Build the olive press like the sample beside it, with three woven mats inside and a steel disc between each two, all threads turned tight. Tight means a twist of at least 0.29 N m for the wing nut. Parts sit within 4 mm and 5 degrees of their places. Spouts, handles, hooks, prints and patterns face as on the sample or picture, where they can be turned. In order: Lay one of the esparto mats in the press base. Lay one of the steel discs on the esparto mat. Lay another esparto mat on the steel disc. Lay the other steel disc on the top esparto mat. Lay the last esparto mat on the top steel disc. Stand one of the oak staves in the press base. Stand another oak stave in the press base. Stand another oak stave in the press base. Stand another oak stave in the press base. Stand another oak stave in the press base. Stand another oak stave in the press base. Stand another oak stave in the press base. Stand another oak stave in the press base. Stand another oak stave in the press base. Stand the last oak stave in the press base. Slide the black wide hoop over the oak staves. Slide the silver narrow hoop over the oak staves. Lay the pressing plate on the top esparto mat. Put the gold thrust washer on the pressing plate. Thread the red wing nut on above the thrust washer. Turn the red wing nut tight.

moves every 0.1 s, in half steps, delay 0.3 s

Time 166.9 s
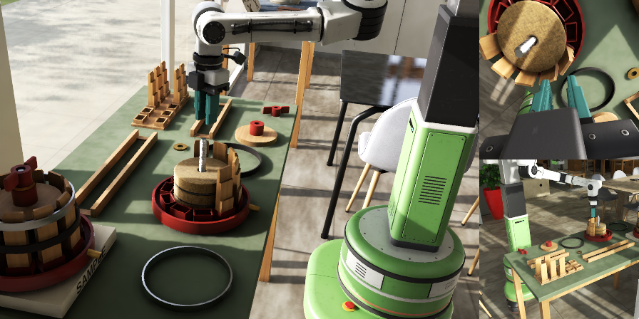C527 R486621540500600499425500566024e568555538

R452510624500486500500e424530514
R453510622500486500500e420532519
R453510622502484501500e414532525
R451510621500484500500
R453510622500486500500
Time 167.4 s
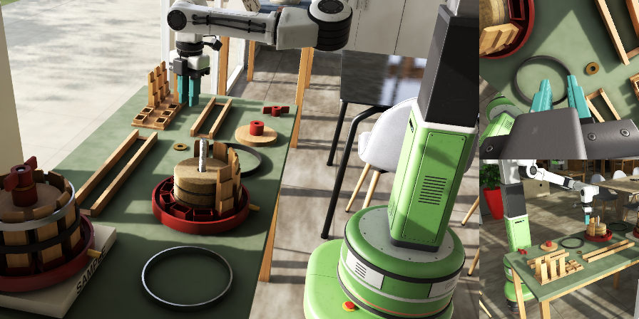C527 R473624572500600500417500555024e550563541

R453512622500486500500
R451512621502486501500e406528555
R451512621502484501500e405522560
R451512621500484500500e407520568
R453512622500486500500e411520578
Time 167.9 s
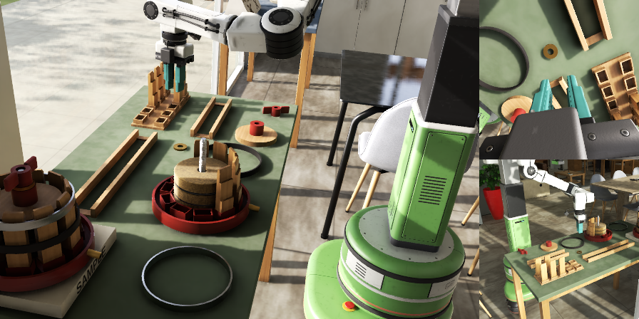C527 R460627604500600500410500543024e525571553

R453512622501486503500e416516584
R452512619501486503500e421512587
R453512622500486500500e424508594
R452512619500486500500e428502599
R455512612501486503500e438498593
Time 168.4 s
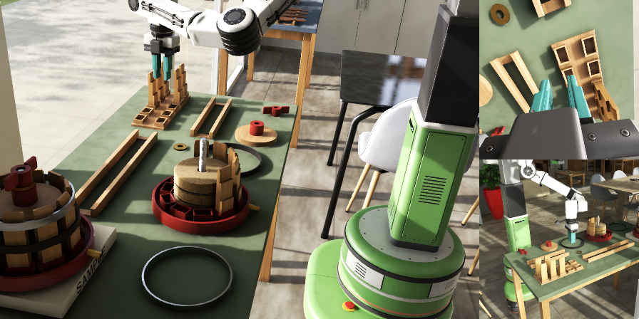C527 R447630636500600500405500530024e501576573

R459510598501488503500e451494585
R470506571502490501500e465494563
R481502543
R491500518501498503500
hold
